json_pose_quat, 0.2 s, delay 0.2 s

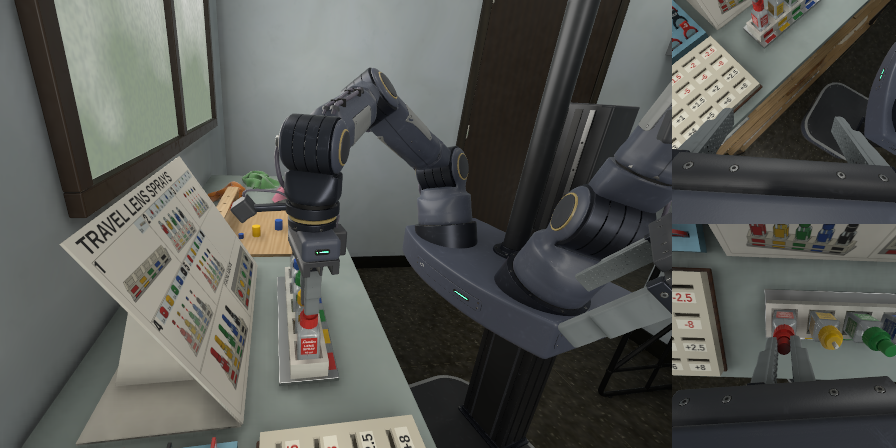R 539 122 125, 0 1 -100, -11 -99 0, 14. L 336 352 234, 27 -52 -81, -89 -46 0, 110. Base. Camera 678 508 410, -38 -85 -37, -92 39 6
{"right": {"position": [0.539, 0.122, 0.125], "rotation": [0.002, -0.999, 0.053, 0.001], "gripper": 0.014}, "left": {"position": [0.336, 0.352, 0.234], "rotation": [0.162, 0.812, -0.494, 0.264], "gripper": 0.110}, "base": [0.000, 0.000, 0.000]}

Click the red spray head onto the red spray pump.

{"right": {"position": [0.539, 0.121, 0.123], "rotation": [0.003, -0.999, 0.053, 0.001], "gripper": 0.027}, "left": {"rotation": [0.161, 0.812, -0.495, 0.264]}}
